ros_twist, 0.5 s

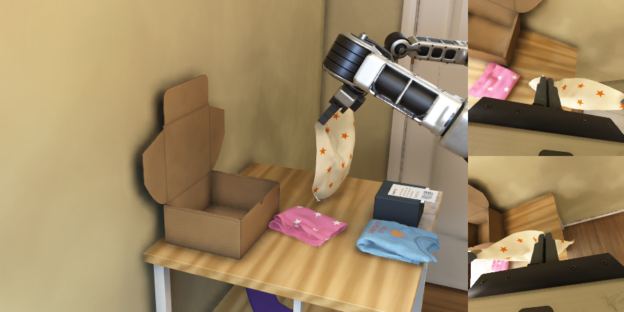R 594 -170 250, 55 32 -77, 30 -94 -17, 2. L 529 38 246, 62 7 -78, 30 -94 15, 2. Base. Camera -257 1237 652, 64 -69 -34, -74 -68 0

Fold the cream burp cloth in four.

right_twist: {linear: {x: 0.002, y: 0.014, z: 0.099}, angular: {x: 0.05, y: -0.14, z: -0.02}}
right_gripper: {position: 0.000}
left_twist: {linear: {x: -0.007, y: 0.027, z: 0.104}, angular: {x: 0.02, y: -0.18, z: 0.05}}
left_gripper: {position: 0.002}
cmd_vel: {linear: {x: 0.000, y: 0.000}, angular: {z: 0.000}}
